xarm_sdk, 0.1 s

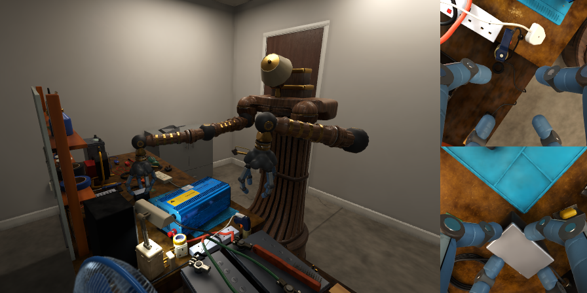R 944 -216 59, 2 0 -100, 100 0 2, 76, tips 0 -33 178, 32 0 178, 0 62 178, -32 0 178. L 682 404 232, -2 -10 -99, -22 -97 11, 82, tips 0 51 179, 51 0 179, 0 -51 179, -51 0 179. Camera 1349 966 663, -61 -74 -28, -77 64 0
right.set_servo_cartesian([943.7, -216.3, 58.8, 179.1, -0.1, 90.0])
right.set_gripper_position(331)
right.move_thumb(0.0, -33.3, 177.9)
right.move_index(31.7, 0.4, 178.2)
right.move_middle(0.1, 62.3, 178.5)
right.move_ring(-31.9, 0.1, 178.2)
left.set_servo_cartesian([681.7, 404.1, 231.9, 173.9, -0.4, -12.8])
left.set_gripper_position(359)
left.move_thumb(0.0, 50.9, 178.9)
left.move_index(51.3, 0.1, 178.6)
left.move_middle(-0.1, -51.1, 179.0)
left.move_ring(-51.4, -0.1, 179.3)

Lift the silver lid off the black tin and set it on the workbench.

right.set_servo_cartesian([941.5, -216.1, 72.8, 179.1, -0.1, 90.0])
right.set_gripper_position(267)
right.move_thumb(0.0, -19.9, 171.5)
right.move_index(10.9, -0.1, 167.6)
right.move_middle(0.1, 40.6, 173.6)
right.move_ring(-10.2, -0.3, 167.4)
left.move_thumb(0.0, 51.0, 179.1)
left.move_index(51.0, 0.1, 178.6)
left.move_middle(0.0, -51.7, 179.1)
left.move_ring(-51.3, 0.0, 179.4)
